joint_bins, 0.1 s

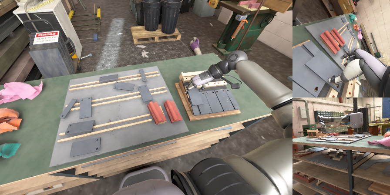R joints 145 88 40 95 -53 -80 -82, 422 -341 924, 16 -1 -99, 10 99 1, 45, tips 12 0 104, 13 78 105, 6 37 62, -8 34 55. Torso joints 687. Base. Head -14 53. Camera 122 -21 1352, 59 -15 -80, -25 -97 0

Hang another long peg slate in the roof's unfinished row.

123 115 128 131 135 141 133 142 128 128 128 128 128 128 128 128 128 128 128 128 128 128 128 128 128 128
